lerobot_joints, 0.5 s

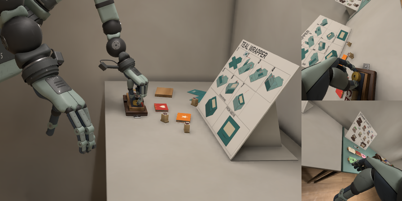R joints 149 65 40 115 69 10 -28, 483 -380 175, 0 0 -100, 94 -34 0, 81, tips 13 -10 103, 18 89 104, 3 90 105, -11 90 102. L joints 139 16 -11 124 -18 18 -38, 467 245 47, 0 0 -100, -95 30 0, 7, tips 5 -25 104, 21 -52 105, 5 -37 59, -8 -35 53. Torso joints 673. Base. Camera 738 -972 461, -17 93 -31, 98 19 4
{"right_j1.pos": 149.3, "right_j2.pos": 64.6, "right_j3.pos": 40.1, "right_j4.pos": 114.7, "right_j5.pos": 69.0, "right_j6.pos": 10.2, "right_j7.pos": -27.6, "right_grip.pos": 100, "right_thumb_x.pos": 12.5, "right_thumb_y.pos": -10.3, "right_thumb_z.pos": 103.3, "right_index_x.pos": 17.8, "right_index_y.pos": 89.0, "right_index_z.pos": 104.3, "right_middle_x.pos": 3.3, "right_middle_y.pos": 89.6, "right_middle_z.pos": 105.3, "right_ring_x.pos": -10.6, "right_ring_y.pos": 89.9, "right_ring_z.pos": 102.2, "left_j1.pos": 138.8, "left_j2.pos": 15.8, "left_j3.pos": -11.3, "left_j4.pos": 124.5, "left_j5.pos": -18.4, "left_j6.pos": 17.7, "left_j7.pos": -38.5, "left_grip.pos": 8, "left_thumb_x.pos": 4.6, "left_thumb_y.pos": -25.4, "left_thumb_z.pos": 104.5, "left_index_x.pos": 21.4, "left_index_y.pos": -51.6, "left_index_z.pos": 105.1, "left_middle_x.pos": 5.5, "left_middle_y.pos": -37.5, "left_middle_z.pos": 58.7, "left_ring_x.pos": -8.3, "left_ring_y.pos": -34.8, "left_ring_z.pos": 52.7, "t1.pos": 673.1, "forward.pos": 0.0, "left.pos": 0.0, "turn_left.pos": 0.0}

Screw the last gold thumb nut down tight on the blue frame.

{"right_j1.pos": 149.3, "right_j2.pos": 64.6, "right_j3.pos": 40.1, "right_j4.pos": 114.7, "right_j5.pos": 69.0, "right_j6.pos": 10.2, "right_j7.pos": -27.6, "right_grip.pos": 100, "right_thumb_x.pos": 12.5, "right_thumb_y.pos": -10.3, "right_thumb_z.pos": 103.3, "right_index_x.pos": 17.8, "right_index_y.pos": 89.0, "right_index_z.pos": 104.3, "right_middle_x.pos": 3.3, "right_middle_y.pos": 89.6, "right_middle_z.pos": 105.3, "right_ring_x.pos": -10.6, "right_ring_y.pos": 89.9, "right_ring_z.pos": 102.2, "left_j1.pos": 138.8, "left_j2.pos": 15.8, "left_j3.pos": -11.3, "left_j4.pos": 124.4, "left_j5.pos": -18.4, "left_j6.pos": 17.7, "left_j7.pos": -38.5, "left_grip.pos": 10, "left_thumb_x.pos": -1.0, "left_thumb_y.pos": -23.6, "left_thumb_z.pos": 104.3, "left_index_x.pos": 26.1, "left_index_y.pos": -53.7, "left_index_z.pos": 105.0, "left_middle_x.pos": 5.4, "left_middle_y.pos": -37.6, "left_middle_z.pos": 58.1, "left_ring_x.pos": -8.2, "left_ring_y.pos": -34.8, "left_ring_z.pos": 52.8, "t1.pos": 673.1, "forward.pos": 0.0, "left.pos": 0.0, "turn_left.pos": 0.0}
